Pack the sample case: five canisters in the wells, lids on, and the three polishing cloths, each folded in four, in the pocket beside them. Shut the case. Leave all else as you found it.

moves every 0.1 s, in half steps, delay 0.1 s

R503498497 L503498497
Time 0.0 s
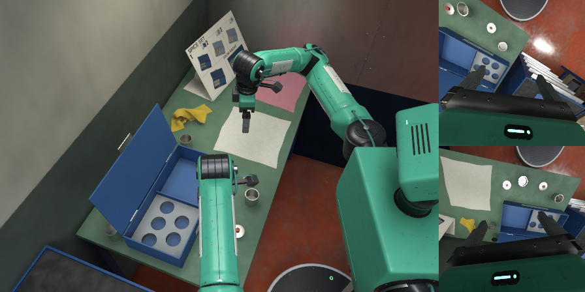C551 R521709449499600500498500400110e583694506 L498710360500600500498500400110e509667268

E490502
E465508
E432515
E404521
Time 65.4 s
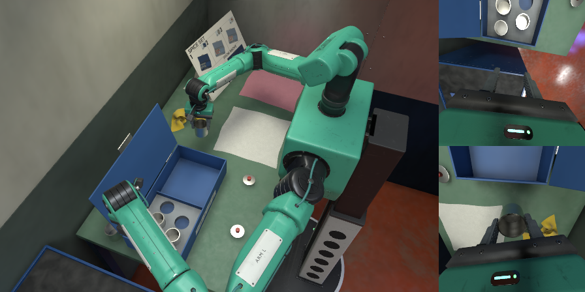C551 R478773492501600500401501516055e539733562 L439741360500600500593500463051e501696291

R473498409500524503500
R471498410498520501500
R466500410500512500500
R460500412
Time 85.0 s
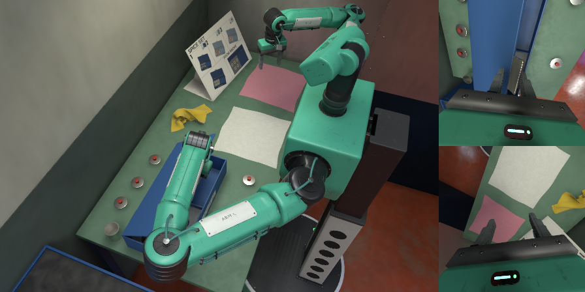C551 R552736551500600500405500468073e638701584 L475755417484599506592517464036e471687323

L517530492504500505500
L517532492502500506500e498510504
L515534493502500506505
L512534493502500506500
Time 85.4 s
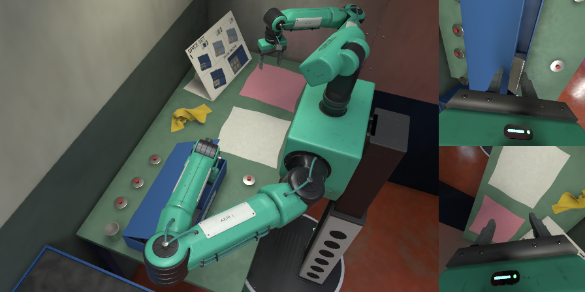C551 R552736551500600500405500468073e638701584 L479762416480598508591521464042e471690322

L512534493502500506500
L511536494502500506503
L508536494502500506506
L506534495503500507500
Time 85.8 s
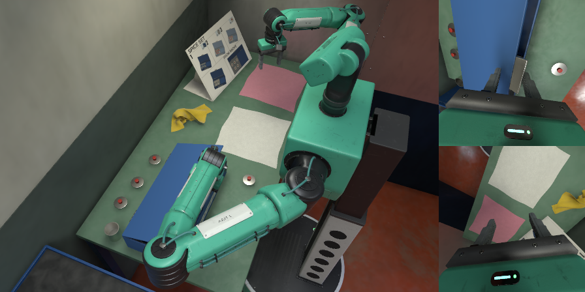C551 R552736551500600500405500468073e637701584 L482770415477597509590525465050e471695323

L506534495503500507503
L503534497503500507500
L503532497502500506503e495518509
L500530497502500506500e495516509
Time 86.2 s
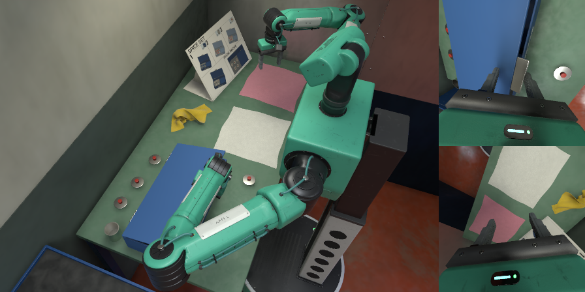C551 R552736551500600500405500468073e638701584 L483778414472595511589530465057e470701323

L500530497502500506503e498518507
L499528498503500507500
L497526500503500507503
L496522501502500506500
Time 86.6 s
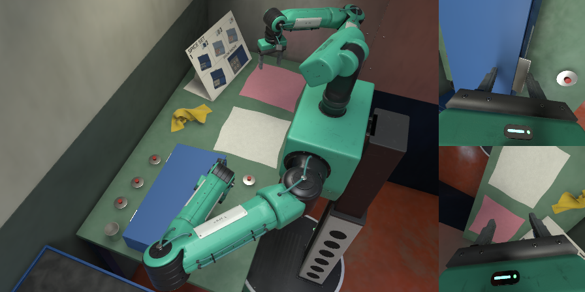C551 R552736551500600500405500468073e637701584 L484784414468594513587535466065e469705324

L497520500501500504500
L496518501502500506500
L493516501
L493508501501500504500
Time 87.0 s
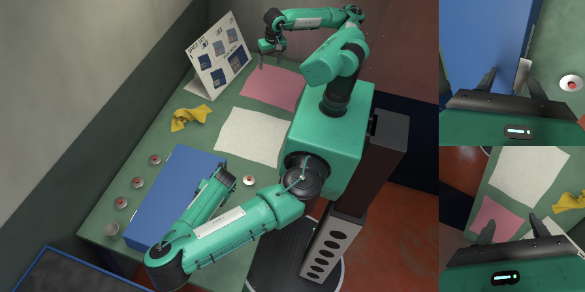C551 R552736551500600500405500468073e637701584 L484789414465593514586538466066e469709325

L494502499500500503503
hold
hold
hold
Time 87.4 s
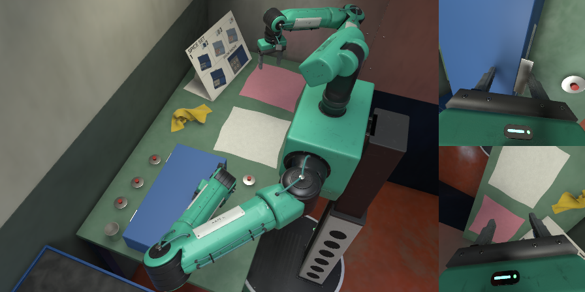C551 R552736551500600500405500468073e637701584 L483790414464592514586538466069e469710325

hold
hold
hold
L502498499500500500521
L503498497
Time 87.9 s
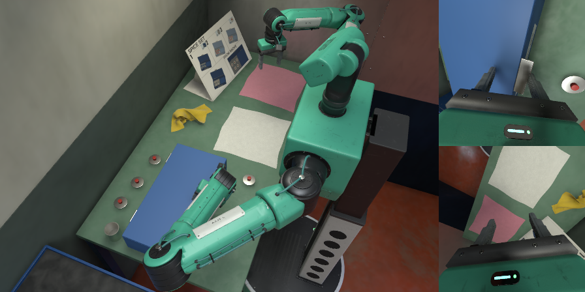C551 R552736551500600500405500468073e637701584 L483790414464592514586539466069e469710325

L507496497
L511492494499500498500
L511486494497500490500
L507480497493500482500
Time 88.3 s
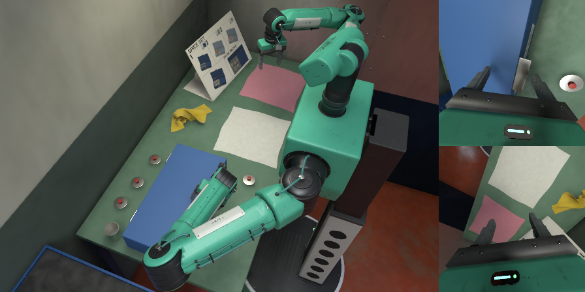C551 R552736551500600500405500468073e637701584 L484789414465593513586537466090e469710325

L503472497491500476500e498460501
L502466499491500476500
L499462498491500479500
L499464498492500481500
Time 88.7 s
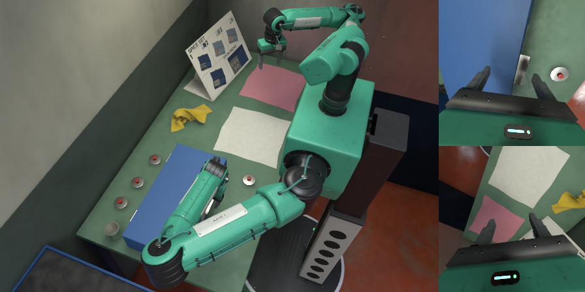C551 R552736551500600500405500468073e638700584 L484783414481598507591520464090e469702325

L497468500495500484500
L499476498496500488500
L500488500
hold
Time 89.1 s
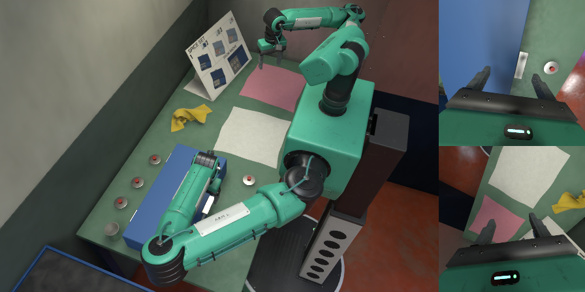C551 R552736551500600500405500468073e638700584 L484777414492600503593509464090e469698324

hold
hold
L497498505500500500493
L488496514499500498500
L477494529497500497493
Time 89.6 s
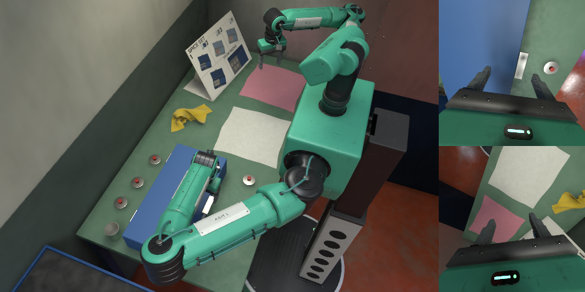C551 R552736551500600500405500468073e638700584 L483777414492600503593509464083e469697325

L465492543499500496500e479490548
L456490556499500496493e475490558
L449490564498500494500e473488565
L447490565498500494493
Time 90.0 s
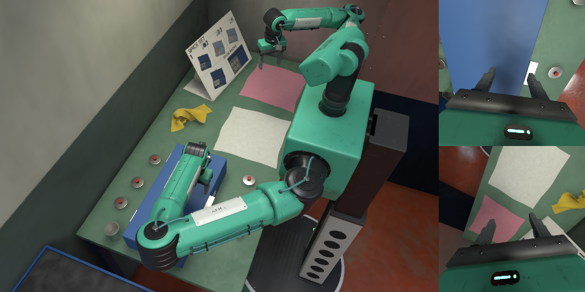C551 R552736551500600500405500468073e638701584 L476775424495600502593505463069e464696335

L447492565499500496500
L447496565500500497493
L446498564500500497500
L443502564500500500493
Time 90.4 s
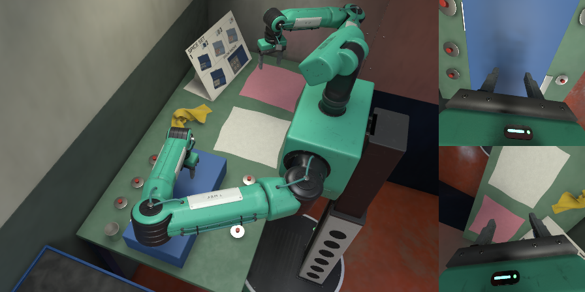C551 R552736552500600500405500468073e638701584 L466774437499600500593501463055e459695349

L443506564
L443506564501500502494
L441506563e492508570
L442508562
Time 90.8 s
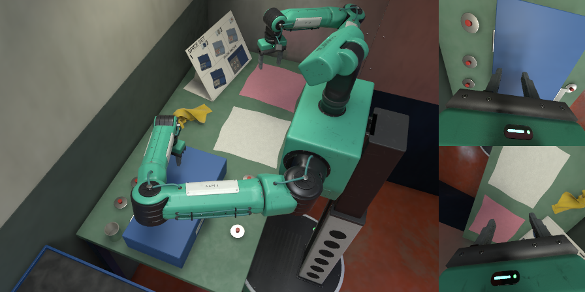C551 R552736552500600500405500468073e638701584 L451775453500600500593500463042e457697364

L442506562
L442506562
L444508561
L447514555
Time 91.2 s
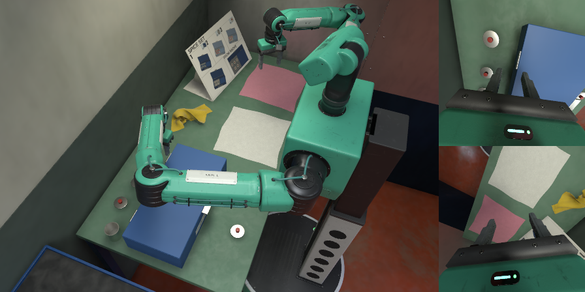C551 R552736552500600500405500468073e638701584 L440777466500600500593499463042e456700379

L452520549
L463532537
L474546526
L481556515
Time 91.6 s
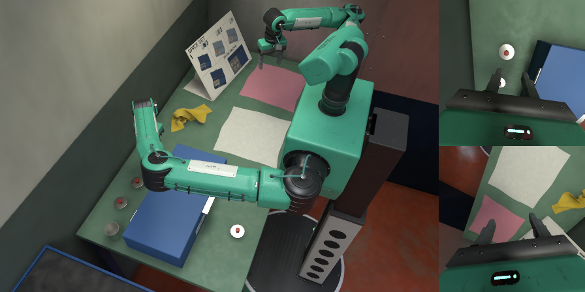C551 R552736552500600500405500468073e638701584 L429780478501600500593499464042e458705393

L486560508
L491554505
L494546505
L496532501
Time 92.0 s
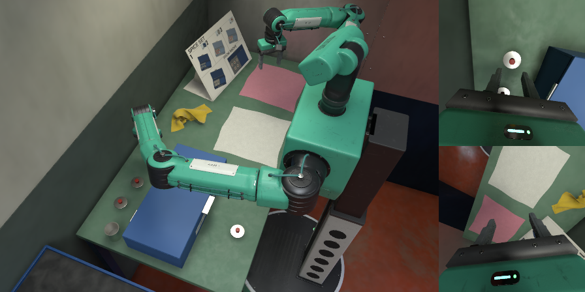C551 R552736551500600500405500468073e638701584 L425794482500600500593500464042e460713400

L497518500
L500508497
hold
hold
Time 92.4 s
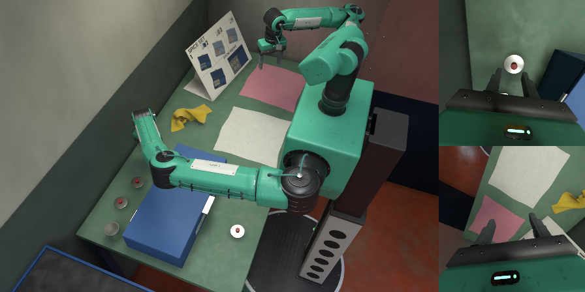C551 R552736552500600500405500468073e638701584 L424800483500600500593500464042e461717402

hold
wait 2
L502504499
L503512497
L505524496
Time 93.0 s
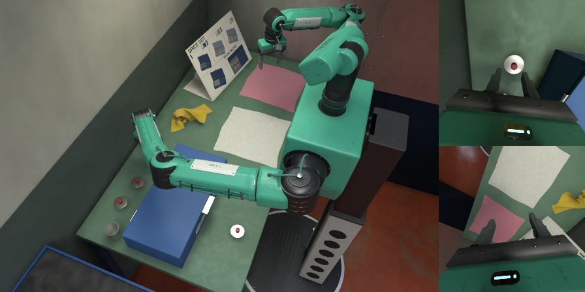C551 R552736552500600500405500468073e638701584 L424801483500600500593500464042e461717402

L505532496
L506536498
L507534499
L506526498
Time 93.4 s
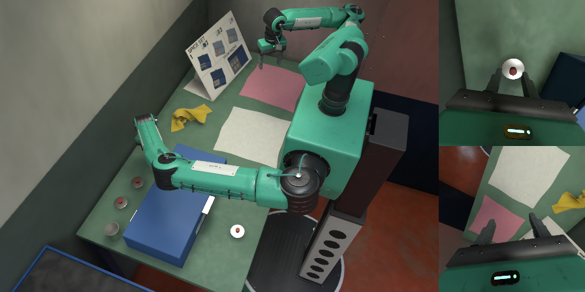C551 R552736552500600500405500468073e638701584 L424807483500600500593500464042e462721403

L505518496
hold
L503500497
hold
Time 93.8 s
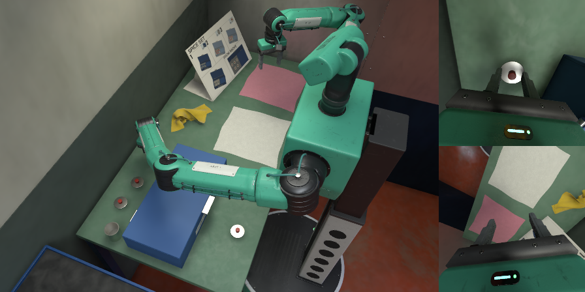C551 R552736552500600500405500468073e638701584 L425811483500600500593500464042e463724404

L500498497
L500498497500500500493
hold
L503498497500500500493
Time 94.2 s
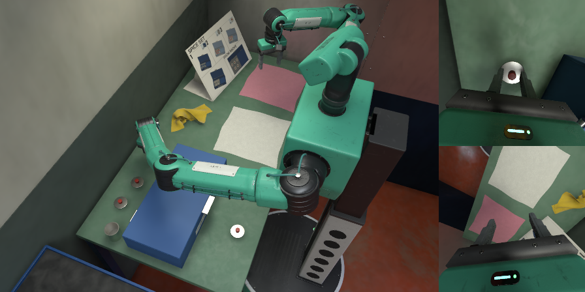C551 R552736552500600500405500468073e638701584 L425812483500600500593500464035e463724404

hold
L500496497500500500493
hold
L500498497500500500493
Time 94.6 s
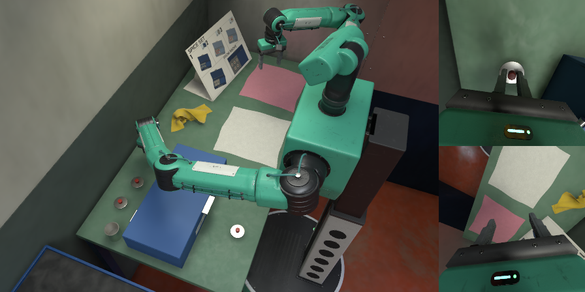C551 R552736552500600500405500468073e638701584 L425812483500600500593500464021e463724404

hold
L503498497500500500493
hold
L500498497
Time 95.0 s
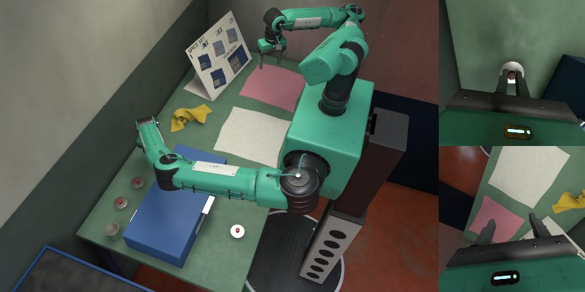C551 R552736552500600500405500468073e638701584 L425811483500600500593500464016e463724404

hold
hold
hold
L503490497
L503480497
